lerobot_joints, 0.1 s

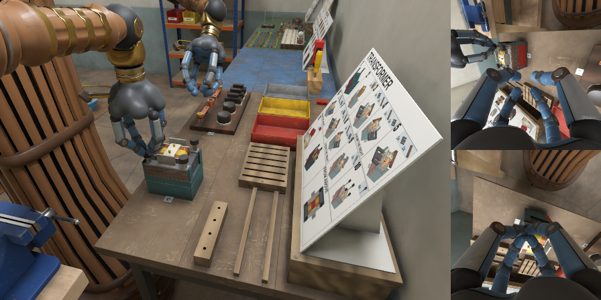R joints 44 81 -112 138 67 -82 28, 416 -110 157, 0 0 -100, 35 94 0, 11, tips 0 -16 178, 16 0 177, 0 15 178, -15 0 177. L joints 89 71 -112 134 92 -54 -2, 442 173 205, 6 -70 -71, -75 44 -50, 35, tips 0 28 179, 27 0 179, 0 -28 179, -28 0 178. Torso joints 471. Base. Camera 788 -573 542, -27 77 -58, 95 32 0
{"right_j1.pos": 44.1, "right_j2.pos": 81.2, "right_j3.pos": -112.4, "right_j4.pos": 137.5, "right_j5.pos": 67.1, "right_j6.pos": -81.9, "right_j7.pos": 27.6, "right_grip.pos": 6, "right_thumb_x.pos": 0.0, "right_thumb_y.pos": -15.8, "right_thumb_z.pos": 177.9, "right_index_x.pos": 16.0, "right_index_y.pos": -0.5, "right_index_z.pos": 177.3, "right_middle_x.pos": 0.1, "right_middle_y.pos": 15.1, "right_middle_z.pos": 177.7, "right_ring_x.pos": -14.6, "right_ring_y.pos": 0.2, "right_ring_z.pos": 177.3, "left_j1.pos": 89.1, "left_j2.pos": 71.1, "left_j3.pos": -112.1, "left_j4.pos": 134.1, "left_j5.pos": 92.3, "left_j6.pos": -53.7, "left_j7.pos": -1.9, "left_grip.pos": 18, "left_thumb_x.pos": 0.0, "left_thumb_y.pos": 27.5, "left_thumb_z.pos": 178.7, "left_index_x.pos": 26.9, "left_index_y.pos": -0.2, "left_index_z.pos": 178.5, "left_middle_x.pos": -0.1, "left_middle_y.pos": -27.6, "left_middle_z.pos": 178.6, "left_ring_x.pos": -27.6, "left_ring_y.pos": 0.1, "left_ring_z.pos": 178.4, "t1.pos": 471.4, "forward.pos": 0.0, "left.pos": 0.0, "turn_left.pos": 0.0}

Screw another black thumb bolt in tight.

{"right_j1.pos": 46.0, "right_j2.pos": 76.1, "right_j3.pos": -110.6, "right_j4.pos": 137.4, "right_j5.pos": 65.3, "right_j6.pos": -86.8, "right_j7.pos": 51.0, "right_grip.pos": 0, "right_thumb_x.pos": 0.0, "right_thumb_y.pos": -13.5, "right_thumb_z.pos": 176.6, "right_index_x.pos": 10.5, "right_index_y.pos": -0.1, "right_index_z.pos": 174.7, "right_middle_x.pos": 0.2, "right_middle_y.pos": 11.0, "right_middle_z.pos": 175.3, "right_ring_x.pos": -9.6, "right_ring_y.pos": -0.1, "right_ring_z.pos": 175.0, "left_j1.pos": 89.1, "left_j2.pos": 71.1, "left_j3.pos": -112.1, "left_j4.pos": 134.1, "left_j5.pos": 92.3, "left_j6.pos": -53.8, "left_j7.pos": -1.9, "left_grip.pos": 18, "left_thumb_x.pos": 0.0, "left_thumb_y.pos": 27.3, "left_thumb_z.pos": 178.8, "left_index_x.pos": 27.7, "left_index_y.pos": 0.1, "left_index_z.pos": 178.8, "left_middle_x.pos": 0.2, "left_middle_y.pos": -27.6, "left_middle_z.pos": 178.6, "left_ring_x.pos": -27.3, "left_ring_y.pos": -0.1, "left_ring_z.pos": 178.7, "t1.pos": 471.0, "forward.pos": 0.1, "left.pos": 0.0, "turn_left.pos": 0.0}
